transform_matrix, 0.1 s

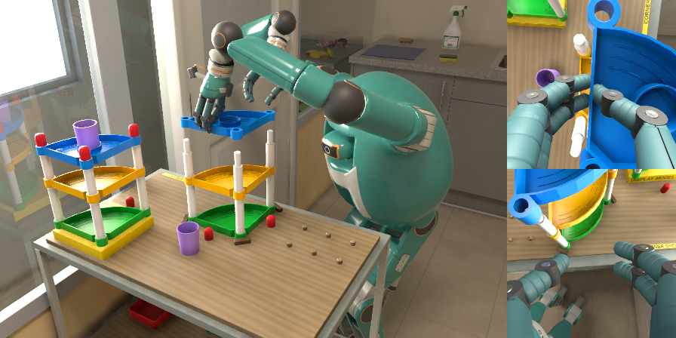R 382 -66 322, 48 32 -82, 57 -82 1, 45, tips 0 -32 146, 12 31 147, -12 31 146. L 579 68 318, 18 -24 -95, -80 -59 0, 0, tips 0 7 145, 12 -6 146, -12 -7 146. Base. Camera 891 1166 759, -33 -83 -45, -93 38 -2
right matrix: 0.670 0.569 0.476 0.382 0.471 -0.822 0.321 -0.066 0.574 0.009 -0.819 0.322; gripper: 0.045; thumb: 0.000 -0.032 0.146; index: 0.012 0.031 0.147; middle: -0.012 0.031 0.146
left matrix: 0.566 -0.804 0.181 0.579 -0.768 -0.594 -0.238 0.068 0.299 -0.004 -0.954 0.318; gripper: 0.000; thumb: 0.000 0.007 0.145; index: 0.012 -0.006 0.146; middle: -0.012 -0.007 0.146
base: 0.000 0.000 0.000

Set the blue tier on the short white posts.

right gripper: 0.046; thumb: 0.000 -0.032 0.145
left matrix: 0.568 -0.803 0.179 0.580 -0.767 -0.596 -0.239 0.069 0.299 -0.002 -0.954 0.317; thumb: 0.000 -0.025 0.122; index: 0.012 0.020 0.130; middle: -0.012 0.021 0.129
